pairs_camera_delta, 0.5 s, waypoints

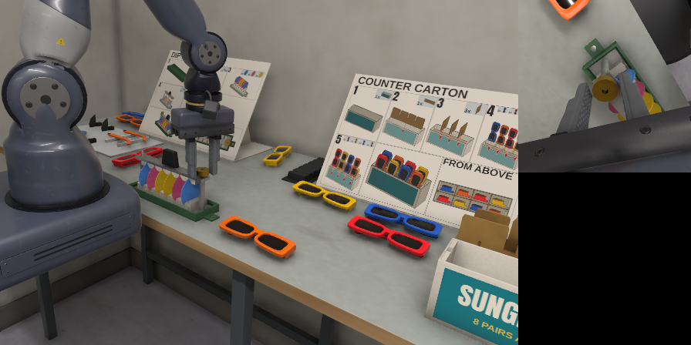R -111 -6 803, -6 94 35, -84 14 -52, 34. Base. Camera 1180, 5 -93 -35

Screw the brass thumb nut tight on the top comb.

position x=+0 y=+0 z=+1 rotation rx=+3.6 ry=-60.4 rz=-22.8 | base forward=+0 left=+0 turn_left=+0.0
